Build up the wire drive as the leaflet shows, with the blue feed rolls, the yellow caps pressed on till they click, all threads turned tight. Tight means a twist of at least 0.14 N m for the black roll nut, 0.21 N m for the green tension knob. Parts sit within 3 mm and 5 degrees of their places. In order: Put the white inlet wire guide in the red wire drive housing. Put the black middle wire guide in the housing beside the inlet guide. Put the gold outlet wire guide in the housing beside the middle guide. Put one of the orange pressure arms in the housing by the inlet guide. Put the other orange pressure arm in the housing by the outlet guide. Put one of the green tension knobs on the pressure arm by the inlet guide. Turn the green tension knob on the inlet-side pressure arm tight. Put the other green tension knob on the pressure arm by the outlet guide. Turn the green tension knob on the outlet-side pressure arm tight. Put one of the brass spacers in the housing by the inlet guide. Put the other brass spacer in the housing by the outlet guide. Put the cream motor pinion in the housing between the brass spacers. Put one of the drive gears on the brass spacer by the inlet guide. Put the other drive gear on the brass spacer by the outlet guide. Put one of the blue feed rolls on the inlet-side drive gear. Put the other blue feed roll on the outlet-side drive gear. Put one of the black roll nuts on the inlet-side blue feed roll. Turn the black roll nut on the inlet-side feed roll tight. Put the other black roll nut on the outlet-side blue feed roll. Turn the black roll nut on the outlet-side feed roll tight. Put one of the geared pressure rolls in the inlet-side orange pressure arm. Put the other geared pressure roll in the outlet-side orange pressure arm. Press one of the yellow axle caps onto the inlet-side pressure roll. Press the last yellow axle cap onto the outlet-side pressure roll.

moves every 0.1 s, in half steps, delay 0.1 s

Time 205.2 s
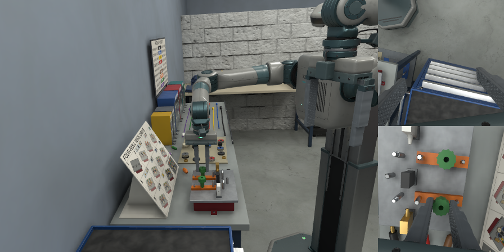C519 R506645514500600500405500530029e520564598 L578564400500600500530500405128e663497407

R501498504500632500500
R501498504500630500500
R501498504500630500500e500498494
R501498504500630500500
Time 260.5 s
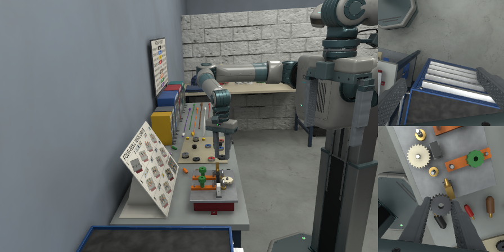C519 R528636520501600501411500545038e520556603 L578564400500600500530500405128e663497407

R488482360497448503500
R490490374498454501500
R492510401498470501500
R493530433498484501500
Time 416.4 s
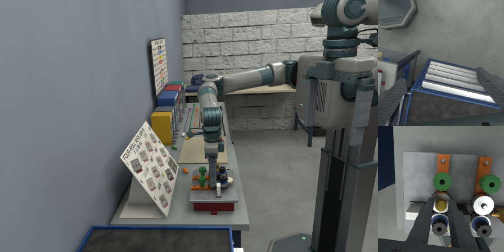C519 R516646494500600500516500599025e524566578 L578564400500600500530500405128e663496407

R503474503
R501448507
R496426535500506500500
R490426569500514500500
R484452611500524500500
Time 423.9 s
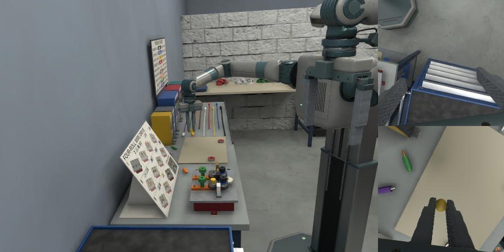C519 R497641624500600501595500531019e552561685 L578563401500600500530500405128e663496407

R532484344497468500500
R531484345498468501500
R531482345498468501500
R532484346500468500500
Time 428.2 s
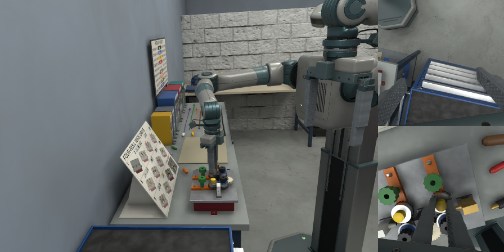C519 R517646514500600499549501587019e520566598 L578564400500600500530500405128e663497407

hold
R500500503500500500500
R501500502
hold
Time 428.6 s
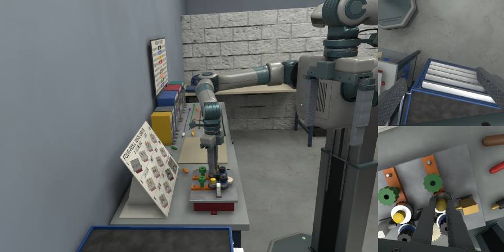C519 R517646514500600500549500587019e520566598 L578564400500600500530500405128e663497407

hold
hold
hold
R504496502500500500500
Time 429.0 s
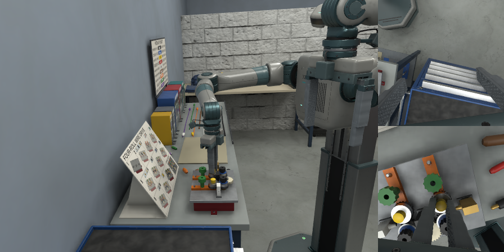C519 R517646514500600500549500587019e520566598 L578564400500600500530500405128e663497407

R504492502
hold
hold
hold
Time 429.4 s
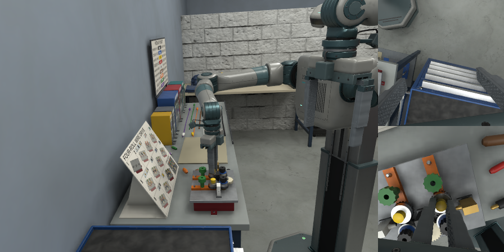C519 R517646514500600500549500587019e520566598 L578564400500600500530500405128e663497407

R503496503
hold
hold
hold
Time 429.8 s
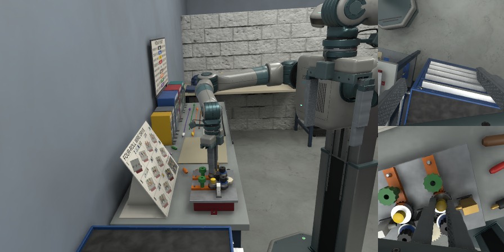C519 R517646514500600500549500587019e520566598 L578564400500600500530500405128e663497407

R503498503
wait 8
R503498503500500500510
R503498503500500500507
hold
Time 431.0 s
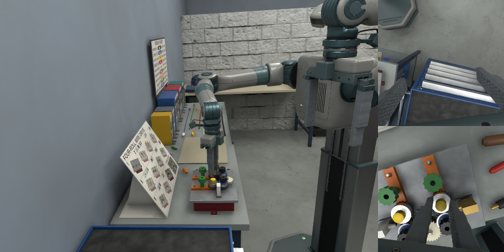C519 R517646514500600500549500587026e520566598 L578564400500600500530500405128e663497407

hold
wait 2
R501474502
R501448502
R503412497
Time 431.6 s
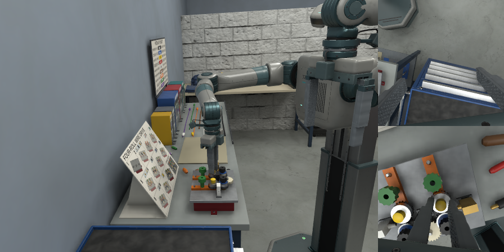C519 R517644514500600500549500587026e520565598 L578564400500600500530500405128e663497407

R505392493
R505382485
R507382478500500500540
R506396476500500500540
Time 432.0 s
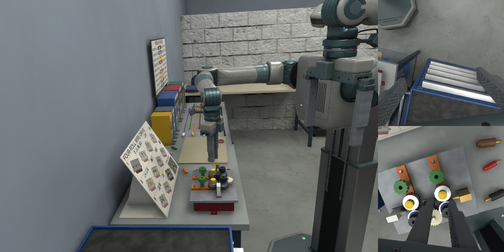C519 R518627512500600500549500587027e520554597 L578564400500600500530500405128e663497407

R506412479500500500540
R504436486502500499540
R503454492500500500540
R503476497500500500522
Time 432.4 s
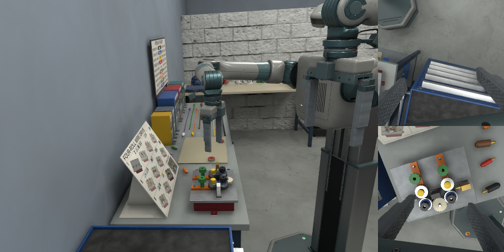C519 R518613508500600500549500587119e521547593 L578564400500600500530500405128e663497407

R503488500
R503496503
hold
hold
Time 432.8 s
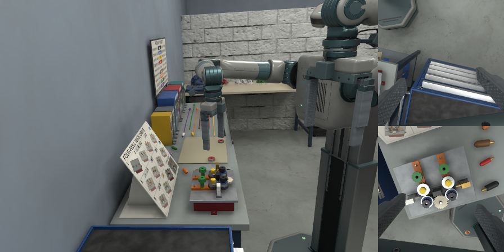C519 R518611507500600500549500587128e522546593 L578564400500600500530500405128e663497407

hold
hold
hold
hold
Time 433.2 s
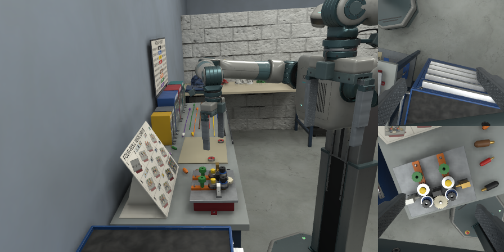C519 R518611507500600500549500587128e522546593 L578564400500600500530500405128e663497407

hold
hold
hold
hold
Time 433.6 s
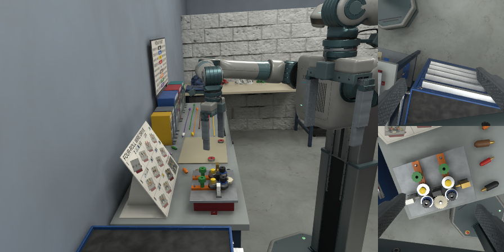C519 R518611507500600500549500587128e522546593 L578564400500600500530500405128e663497407

done
